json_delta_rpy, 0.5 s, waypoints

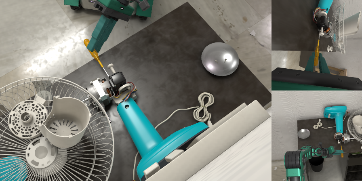R 966 155 34, 73 -37 -57, 38 -47 80, 17. Camera 1404 372 901, -34 -6 -94, -17 98 0

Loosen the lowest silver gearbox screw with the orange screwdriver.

{"arm": {"position": {"x": 3.8, "y": -4.0, "z": 4.7}, "rotation": {"roll": 39.0, "pitch": 27.3, "yaw": 10.3}, "grip": 0.06}}
